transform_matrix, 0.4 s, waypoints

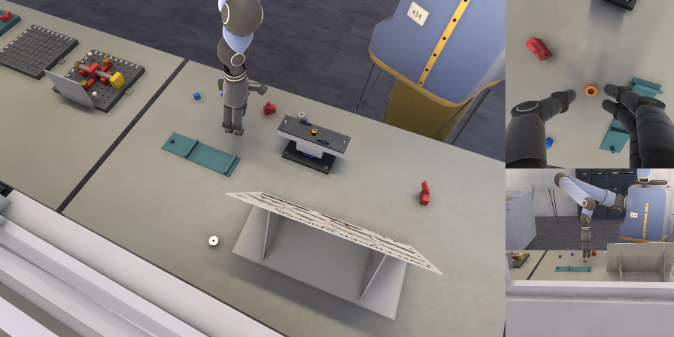R 723 -214 915, 3 -3 -100, 81 59 0, 46, tips 0 -35 176, 15 33 178, -15 33 178. Base. Camera 1088 376 1746, -29 -44 -85, -77 64 -6
matrix: -0.588 0.808 0.028 0.723 0.807 0.589 -0.031 -0.214 -0.042 0.004 -0.999 0.915; gripper: 0.046; thumb: 0.000 -0.035 0.176; index: 0.015 0.033 0.178; middle: -0.015 0.033 0.178
base: 0.000 0.000 0.000

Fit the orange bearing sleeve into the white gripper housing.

matrix: -0.623 0.782 0.025 0.725 0.781 0.624 -0.026 -0.215 -0.036 0.003 -0.999 0.919; gripper: 0.038; thumb: 0.000 -0.031 0.176; index: 0.015 0.028 0.178; middle: -0.015 0.029 0.178
